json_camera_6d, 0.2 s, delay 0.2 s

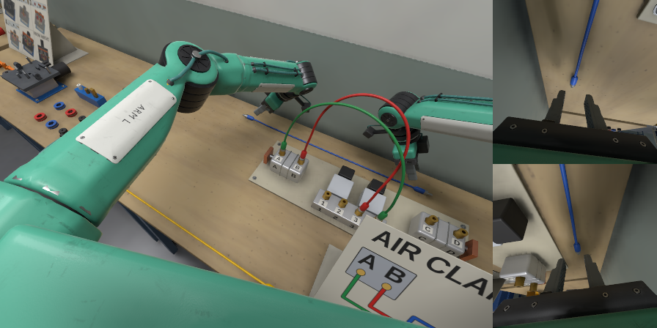R 484 21 666, 50 74 45, 52 -67 53, 32. L 51 -201 832, -52 22 83, -51 69 -51, 34. Base. Camera 622, 0 -60 -80
{"right": {"position": [0.484, 0.021, 0.666], "rotation": [-0.692, 0.029, 0.721, 0.523, -0.667, 0.530], "gripper": 0.032}, "left": {"position": [0.051, -0.201, 0.832], "rotation": [0.683, 0.686, 0.251, -0.512, 0.695, -0.505], "gripper": 0.034}, "base": [0.000, 0.000, 0.000]}

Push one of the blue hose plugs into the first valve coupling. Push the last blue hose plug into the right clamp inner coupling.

{"right": {"position": [0.487, 0.022, 0.675], "rotation": [-0.655, 0.043, 0.754, 0.539, -0.673, 0.506], "gripper": 0.032}, "left": {"position": [0.049, -0.202, 0.844], "rotation": [0.645, 0.712, 0.279, -0.534, 0.680, -0.502], "gripper": 0.034}, "base": [0.000, 0.000, 0.000]}
